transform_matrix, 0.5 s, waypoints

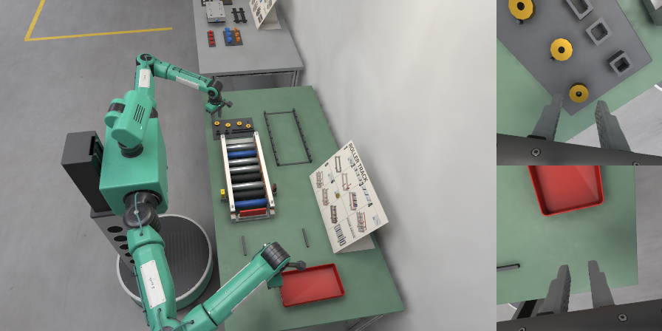R 489 -478 192, 0 0 -100, -2 -100 0, 22. L 407 489 64, 0 0 -100, -77 -64 0, 40. Base. Camera 312 -827 1350, 13 59 -80, 98 -18 3
right matrix: 1.000 -0.022 -0.001 0.489 -0.022 -1.000 0.002 -0.478 -0.001 -0.002 -1.000 0.192; gripper: 0.022
left matrix: 0.643 -0.765 0.003 0.407 -0.765 -0.643 -0.001 0.489 0.003 -0.002 -1.000 0.064; gripper: 0.040
base: 0.000 0.000 0.000

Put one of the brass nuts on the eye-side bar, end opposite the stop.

right matrix: 1.000 -0.022 -0.001 0.489 -0.022 -1.000 0.003 -0.478 -0.001 -0.003 -1.000 0.192
left matrix: 0.647 -0.763 -0.004 0.406 -0.763 -0.647 0.002 0.490 -0.004 0.001 -1.000 0.020
